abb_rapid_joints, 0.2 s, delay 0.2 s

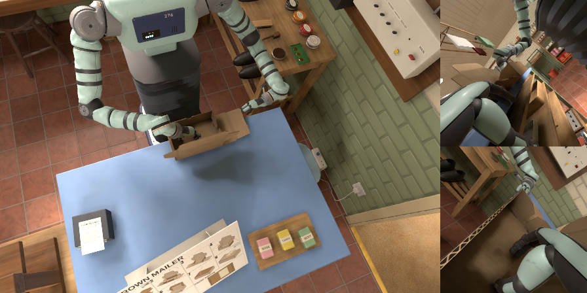R joints 39 28 -46 99 80 -76 -10, 419 -9 875, 11 0 -99, 9 100 1, 45, tips 12 10 104, 17 66 105, 3 68 105. L joints 3 35 1 76 142 -100 -69, 358 285 821, 13 -60 -79, -16 78 -61, 68, tips 13 1 104, 18 -79 106, 4 -80 105. Torso joints 308. Base. Camera 869 -131 2031, -30 19 -93, 35 93 8
T_ROB_R: MoveAbsJ [39.2,27.7,-46.0,99.2,79.8,-76.4,-9.7], vmax, fine, tool0;
T_ROB_R: g_MoveTo 44.6;
T_ROB_R: Set_thumb [11.8,9.8,103.9];
T_ROB_R: Set_index [16.7,66.3,104.7];
T_ROB_R: Set_middle [3.2,67.7,105.2];
T_ROB_L: MoveAbsJ [3.4,35.2,0.8,76.5,142.1,-99.7,-69.1], vmax, fine, tool0;
T_ROB_L: g_MoveTo 67.5;
T_ROB_L: Set_thumb [12.8,0.6,104.4];
T_ROB_L: Set_index [17.7,-79.4,105.6];
T_ROB_L: Set_middle [3.6,-79.6,104.9];
Set_torso [307.8];
Set_base [0.0,0.0,0.0];

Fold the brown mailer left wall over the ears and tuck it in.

T_ROB_R: MoveAbsJ [38.7,27.4,-46.1,98.2,79.4,-75.8,-10.9], vmax, fine, tool0;
T_ROB_R: g_MoveTo 43.7;
T_ROB_R: Set_thumb [13.3,11.8,105.0];
T_ROB_R: Set_index [18.1,68.3,105.6];
T_ROB_R: Set_middle [3.3,67.5,105.1];
T_ROB_L: MoveAbsJ [2.8,37.7,0.8,84.9,142.7,-97.0,-62.8], vmax, fine, tool0;
T_ROB_L: Set_thumb [13.1,1.4,104.3];
T_ROB_L: Set_index [17.8,-80.2,105.5];
T_ROB_L: Set_middle [3.6,-79.9,104.9];
Set_base [0.0,0.1,0.0];
